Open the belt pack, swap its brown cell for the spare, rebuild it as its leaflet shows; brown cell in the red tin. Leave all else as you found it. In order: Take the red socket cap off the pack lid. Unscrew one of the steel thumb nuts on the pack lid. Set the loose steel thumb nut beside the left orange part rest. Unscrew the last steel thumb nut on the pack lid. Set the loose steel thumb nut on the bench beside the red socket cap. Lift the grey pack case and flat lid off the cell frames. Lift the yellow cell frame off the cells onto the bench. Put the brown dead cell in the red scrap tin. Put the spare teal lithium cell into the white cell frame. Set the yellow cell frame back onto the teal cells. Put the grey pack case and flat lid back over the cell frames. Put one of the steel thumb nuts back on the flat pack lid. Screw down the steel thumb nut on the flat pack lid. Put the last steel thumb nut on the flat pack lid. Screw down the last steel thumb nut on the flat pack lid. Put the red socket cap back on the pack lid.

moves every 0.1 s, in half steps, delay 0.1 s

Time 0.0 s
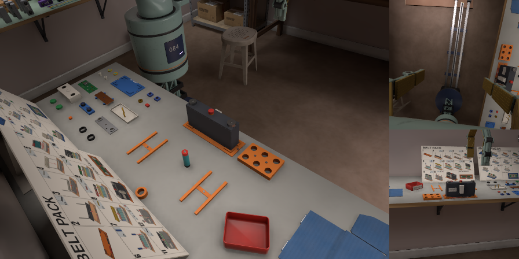C545 R570580445500600500430500429176e500429513

hold
B505500500
B517500500
B529500500
B534500500
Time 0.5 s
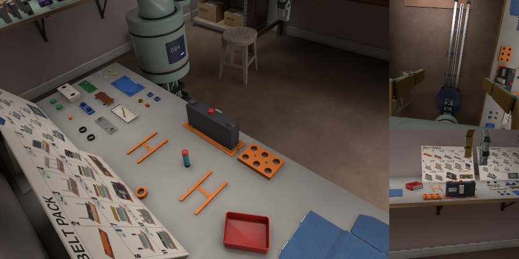C545 R573580442501600499430500429176e501429511

B528500500
hold
hold
hold
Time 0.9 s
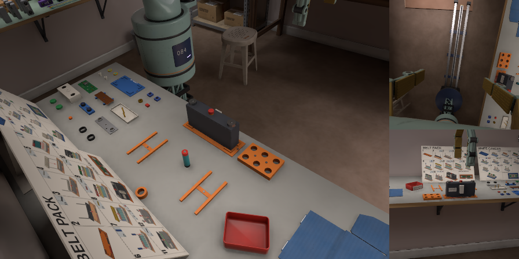C545 R580580435500600500430500429176e510429503

hold
hold
hold
hold
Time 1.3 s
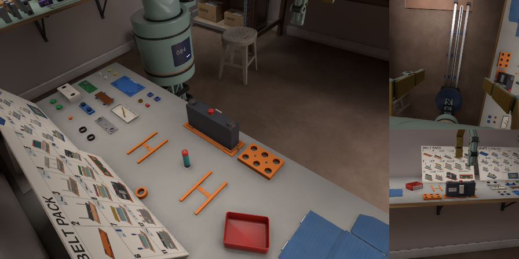C545 R580580436500600500430500429176e509429503

R474508485500500500460
R444514468500500500460
R422520455500500500460
R416522451500500500460
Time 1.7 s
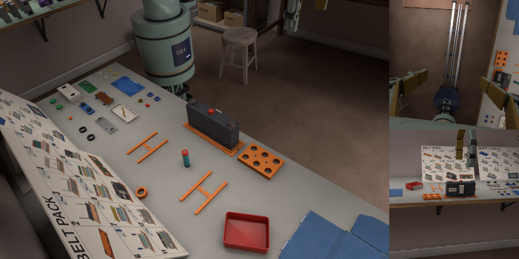C545 R572582431500600500430500428155e507429501

R413522447500500500460
R411522448498500502460
R414524449498500502460
R414526449498500502460
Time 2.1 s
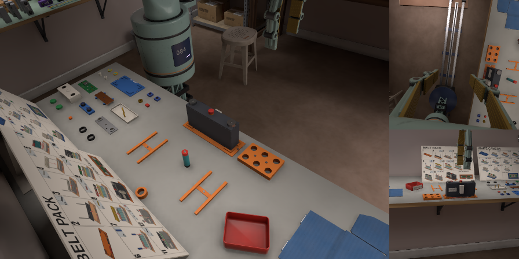C545 R553587420501600501430501428097e499429494

R411526448498500502470
R414524449
R414526449
R413526447
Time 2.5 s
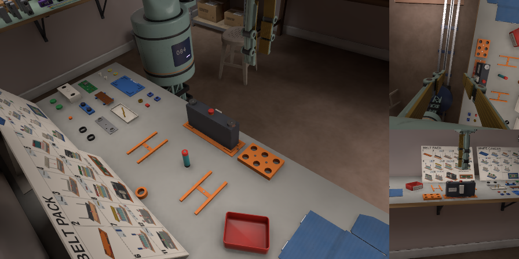C545 R531594407502600501430502428060e489431484

R414528449
R414528449
R414532449
R418532451
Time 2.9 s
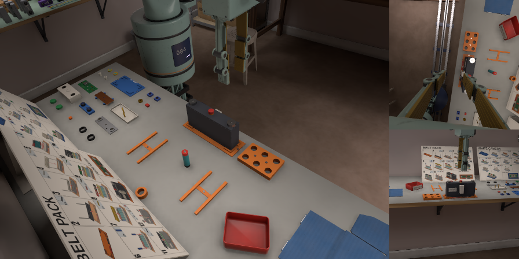C545 R512600395502600501430502428060e481434475

R431534460
R448534468
R472526481
R493516495
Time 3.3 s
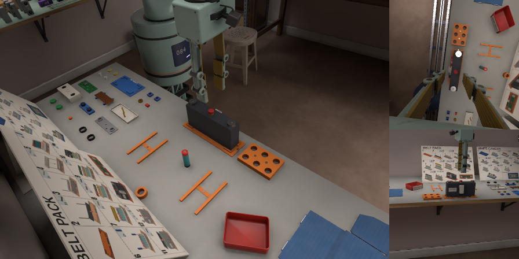C545 R500607388502600501430502428060e477438467

R502506502
hold
hold
hold
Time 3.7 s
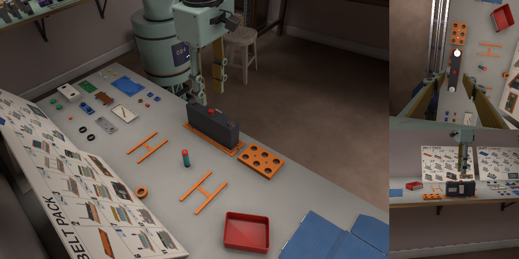C545 R500608389500600500430501428060e477438467

hold
hold
hold
R500530498500500500472
R500558496
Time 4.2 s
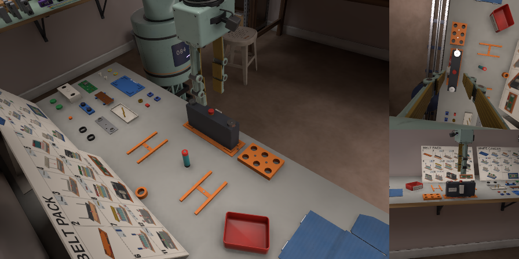C545 R500610389500600500430500428060e478439466

R502568496
R500556502
R500532502
R500512500
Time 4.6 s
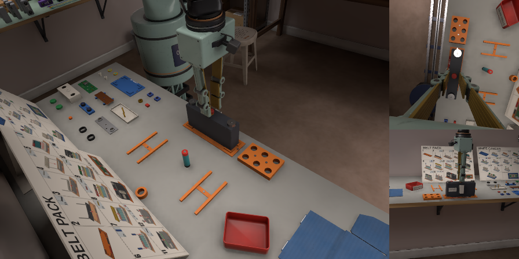C545 R501622388500600501430501428032e480445459

hold
R500498500498500500476
hold
hold
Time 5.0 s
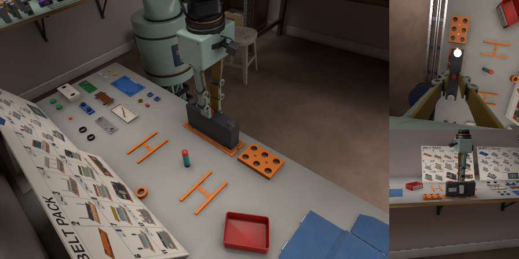C545 R501622388500600500430500428018e480445459

hold
hold
hold
hold
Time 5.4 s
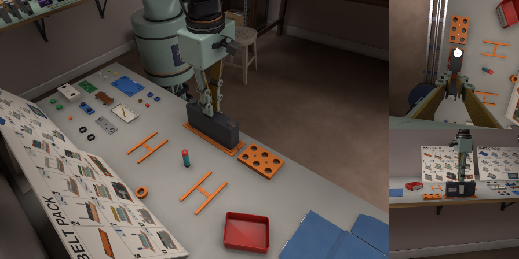C545 R501622388500600500430500428016e480445459

hold
R500496500
R500494500
R500490500
R500490500
